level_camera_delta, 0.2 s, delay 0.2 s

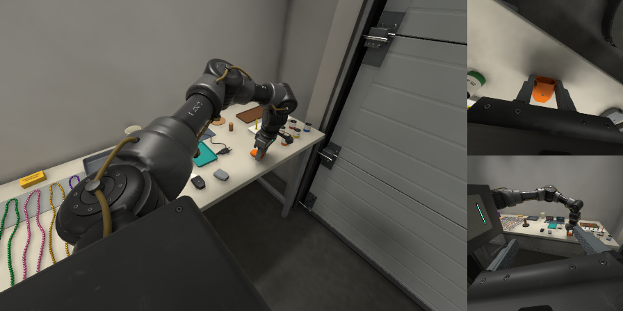R 399 233 114, -79 7 61, 59 -21 78, 110. L 119 555 635, -14 99 10, -59 0 -81, 39. Camera 1369, 0 66 75, 100 0 0

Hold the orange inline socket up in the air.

R465528537491515492493 L503452488497487502490
